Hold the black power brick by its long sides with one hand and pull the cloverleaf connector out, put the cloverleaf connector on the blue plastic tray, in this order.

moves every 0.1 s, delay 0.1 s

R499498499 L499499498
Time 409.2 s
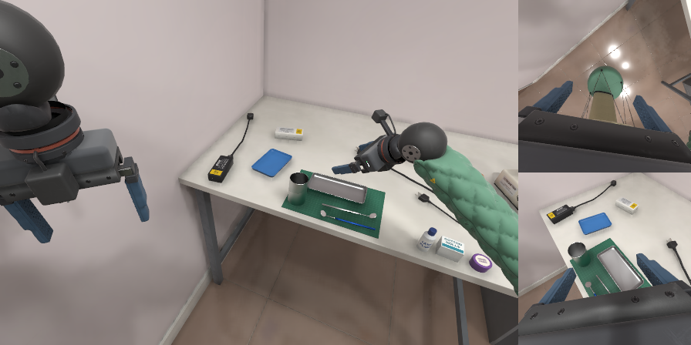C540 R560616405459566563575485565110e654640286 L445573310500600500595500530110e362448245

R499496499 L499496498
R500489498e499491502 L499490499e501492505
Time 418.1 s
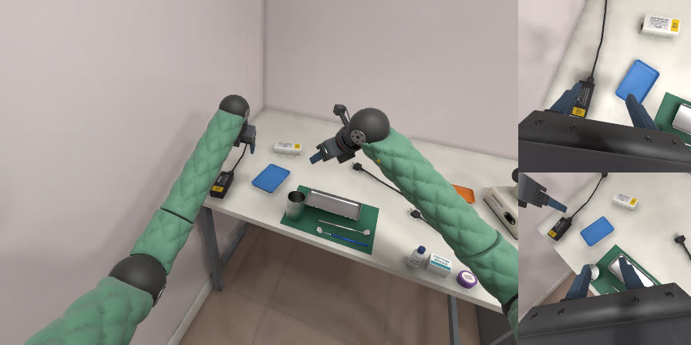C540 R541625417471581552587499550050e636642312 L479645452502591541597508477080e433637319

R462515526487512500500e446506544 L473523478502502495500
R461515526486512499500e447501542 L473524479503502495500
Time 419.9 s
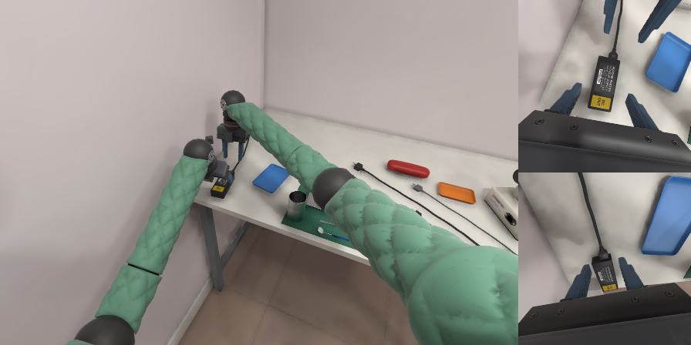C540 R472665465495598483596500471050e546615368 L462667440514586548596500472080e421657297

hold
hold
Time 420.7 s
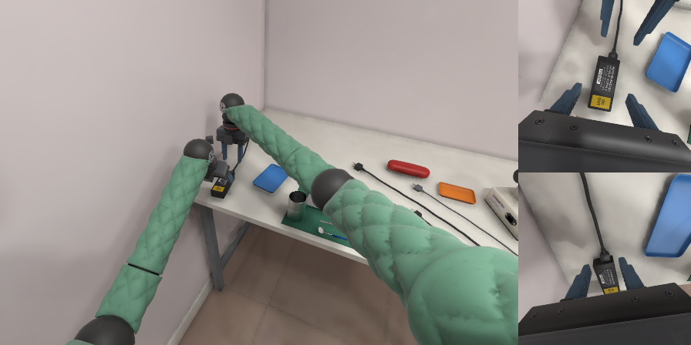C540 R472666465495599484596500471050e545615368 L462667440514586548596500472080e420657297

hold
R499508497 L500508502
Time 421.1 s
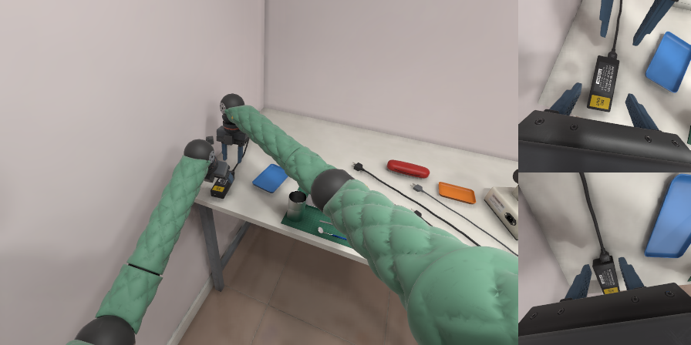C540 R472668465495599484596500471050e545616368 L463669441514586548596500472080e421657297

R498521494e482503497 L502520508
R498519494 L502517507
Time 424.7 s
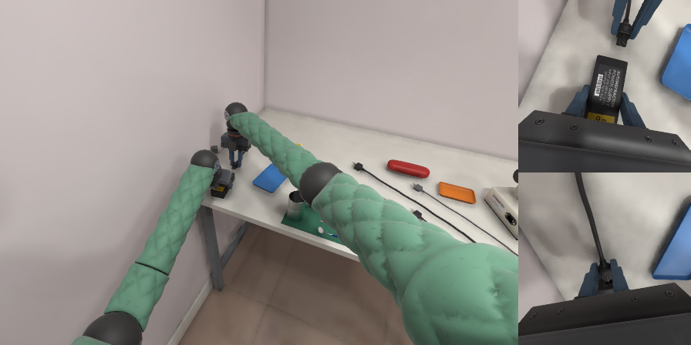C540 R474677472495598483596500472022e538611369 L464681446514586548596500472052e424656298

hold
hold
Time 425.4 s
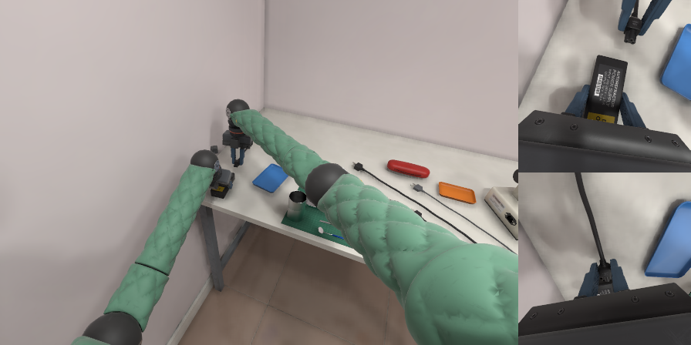C540 R477674471496599483597500476022e544613369 L464681446514586548596500471058e424656298

R538492482500487500500e529512495 L500495497
R538495482499486500500 L499490495
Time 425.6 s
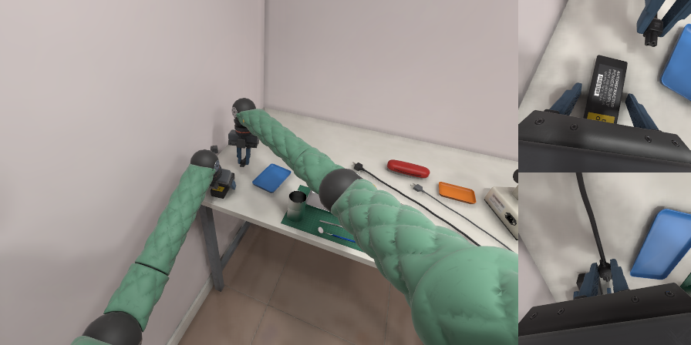C540 R484672468497599484599500484022e553616368 L464681446514586548596500472080e424656298

R538499481499487500500 L497482492
R538502482500487500500 L495474489499500501500
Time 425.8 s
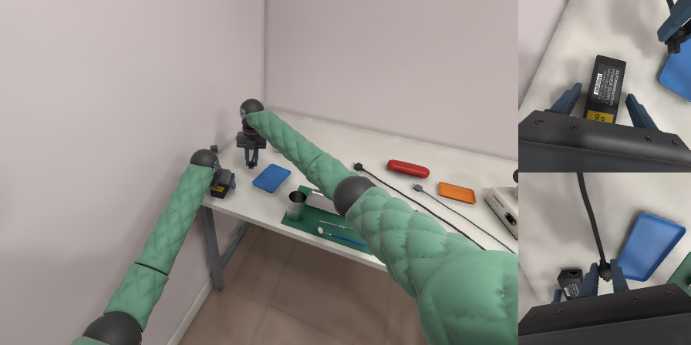C540 R492672464499599483600500494022e561620366 L464680445514586548596500472080e423657298

R537508483500487500500 L494467485498499503500
R533512485499488500500 L494462483497498504500
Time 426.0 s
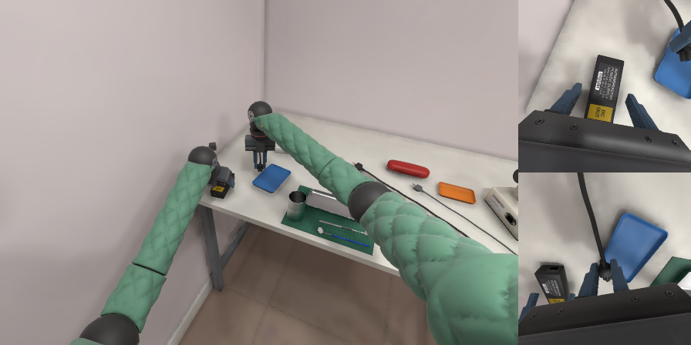C540 R501672461501599483600500504022e571623363 L463675443514587548596500472080e422657298

R522512489499492500500 L493462482496498505500
R512511493500496500500 L492463483496498505500
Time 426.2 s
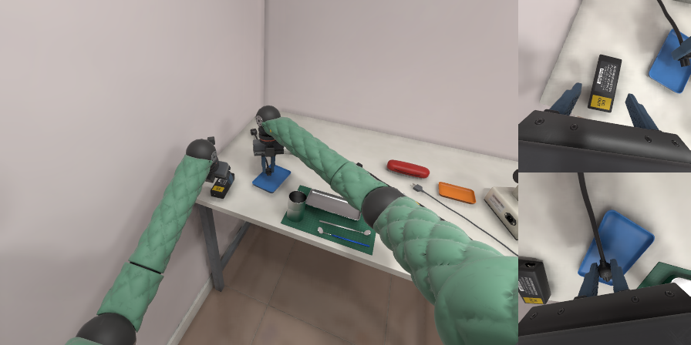C540 R508675458502599483599500514022e578625361 L462667440510588546596503473080e420656298

R505506496 L494471486496498504500
L496481491497499503500
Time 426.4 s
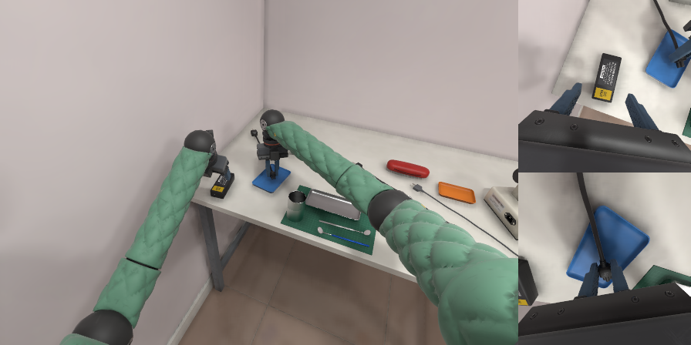C540 R511678456503598483598500517022e581626360 L460659436506590544596506474080e418655300

L498489495
hold
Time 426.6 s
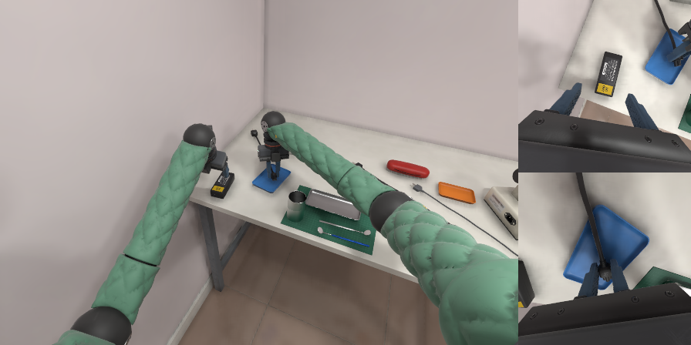C540 R512679456503599483598500517022e582626360 L459655434504591542597507475080e418653301

hold
hold
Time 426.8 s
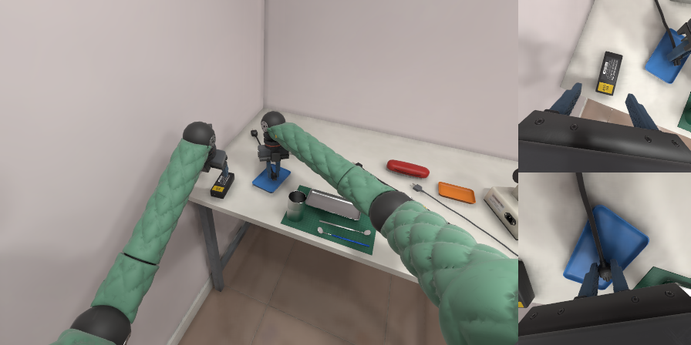C540 R512679456503599483598500517022e582626360 L459654434503591542597508475080e417653301

L500498499
R500498499
R500497498
R499496498
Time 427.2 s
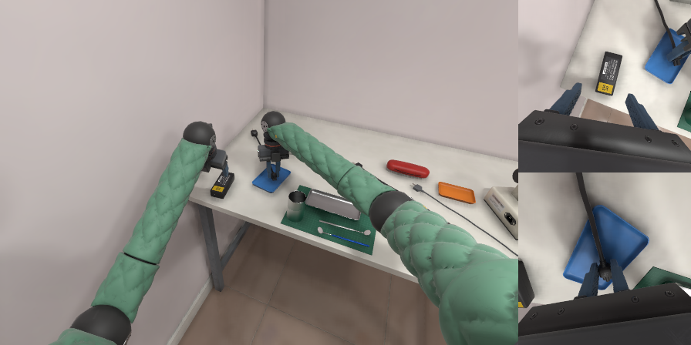C540 R512679456503598483598500517022e582626360 L459654434503591541597508475080e418653301

hold
R499497498
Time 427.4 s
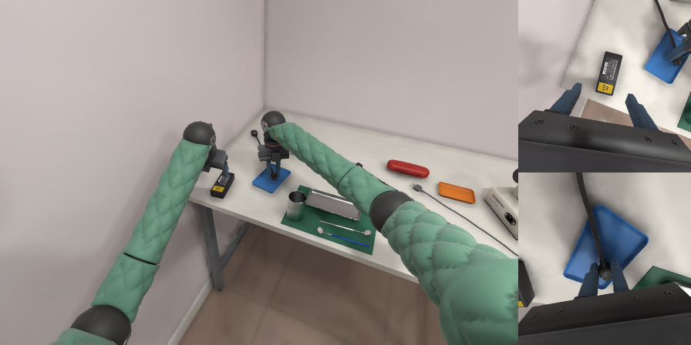C540 R512678456503598483598500517022e582626360 L459654434503591541597508475080e418653301

hold
hold
R500504499500499500500
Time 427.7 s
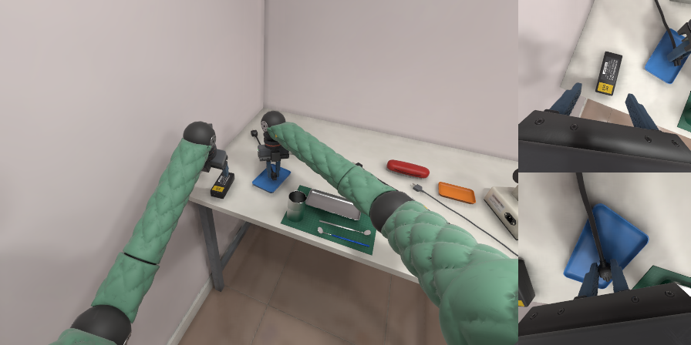C540 R512678456503599483598500517022e582626360 L459654434503591541597508475080e418653301

R500509500
R500509499e486503501
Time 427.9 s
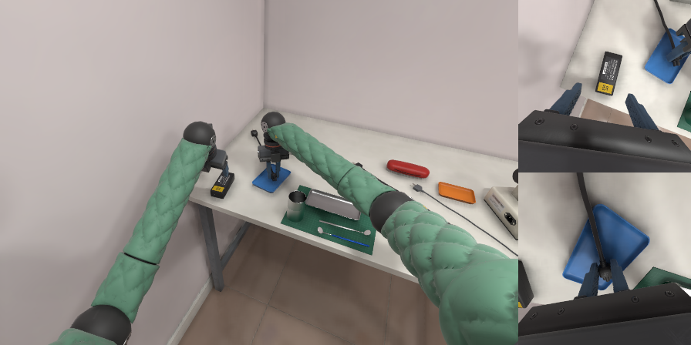C540 R512680456503598483598500518022e582626360 L459654434503591541597508475080e418653301

R500506499501499500500
hold
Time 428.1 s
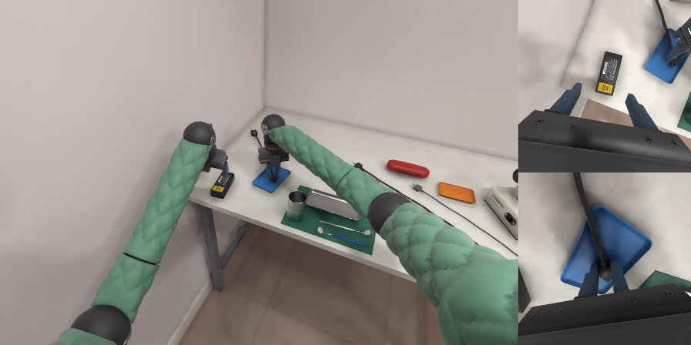C540 R512682456503599483598500518022e581627359 L459654434503591541597508475080e418653301

hold
hold
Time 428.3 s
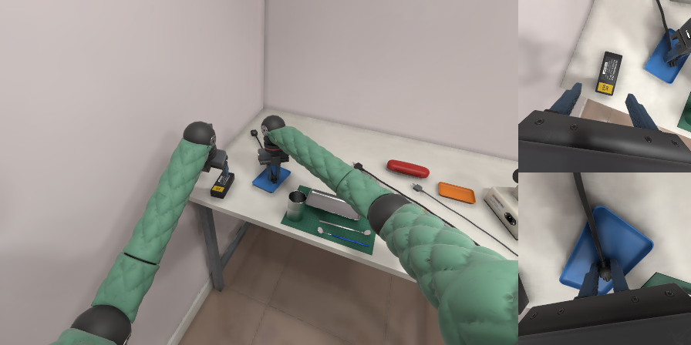C540 R512683456503599484598500519022e581628359 L459654434503591541597508475080e418653301

R499499499499500500524
hold
L499499499
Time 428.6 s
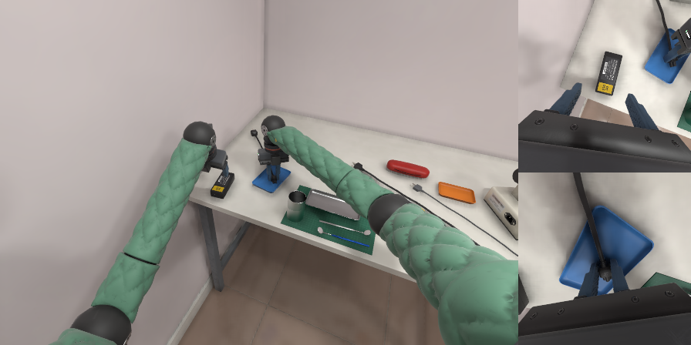C540 R512683456503599483598500519022e581627359 L459654434503591541597508475080e418653301

hold
R500497498501500500500
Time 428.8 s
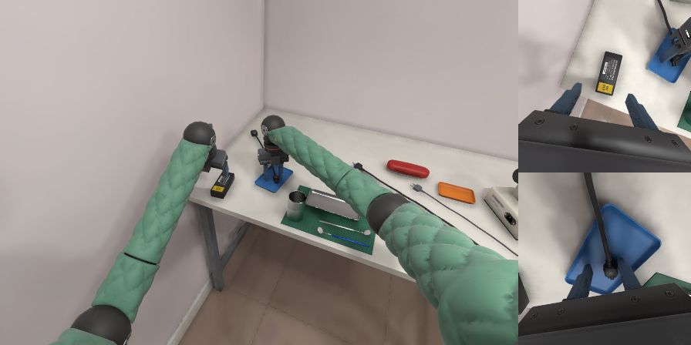C540 R512683456503598483598500519046e580627359 L459654434503591541597508475080e418653301

R499488499503500500500
R499477500506500501500
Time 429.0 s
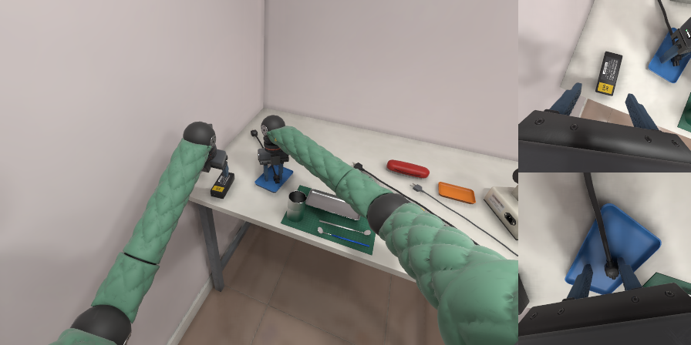C540 R512683456503599483598500519046e581627359 L459654434503591541597508475080e418653301

R500469500511500502500
R500466498515500503500
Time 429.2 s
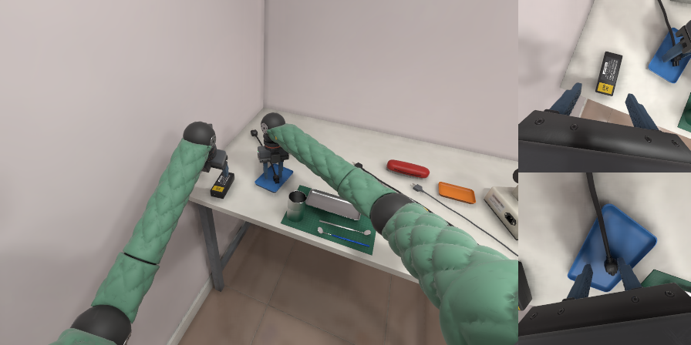C540 R512678456503599487598500519046e583627358 L459654434503591541597508475080e418653301

R500465495517500504500
R500467493517500504500e521505489
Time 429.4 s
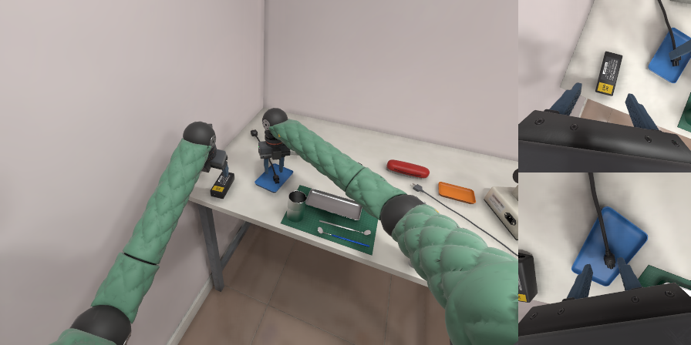C540 R512671456501600499598500519046e590627357 L459654434503591541597508475080e418653301

R501468490517500503500e522507487
R501471487516500503500
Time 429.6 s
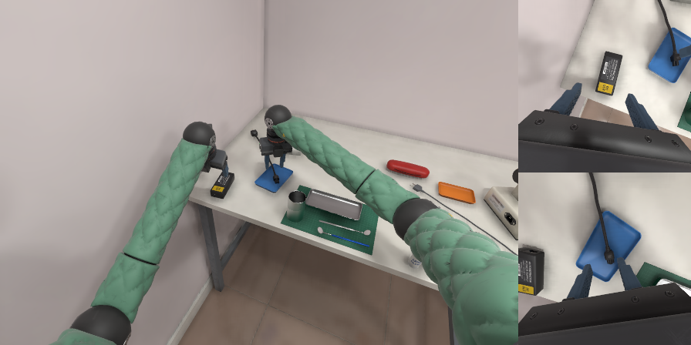C540 R512664455497599512598500519046e596628354 L459654434503591542597508475080e417653301

R502476488513500503500
R502482490510500502500
